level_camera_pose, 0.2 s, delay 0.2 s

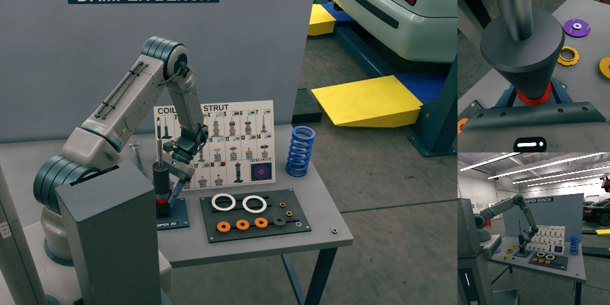R -152 957 993, -42 71 -57, -81 0 59, 69. Base. Camera 1053, 4 62 79, 100 -6 0
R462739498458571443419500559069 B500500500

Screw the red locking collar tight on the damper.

R462739498433571477467500594059
